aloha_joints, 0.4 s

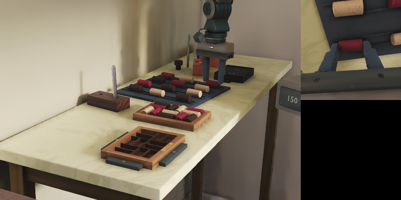R joints 41 30 -31 129 34 28 -115, 207 -351 856, 0 0 -100, 28 -96 0, 43. Torso joints 512. Base. Camera 1238 738 1248, -56 -77 -30, -81 58 2
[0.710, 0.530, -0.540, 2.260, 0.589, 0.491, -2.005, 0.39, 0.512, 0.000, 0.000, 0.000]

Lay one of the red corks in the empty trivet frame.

[0.545, 0.457, -0.650, 2.267, 0.521, 0.562, -1.795, 0.33, 0.512, 0.000, 0.000, 0.000]
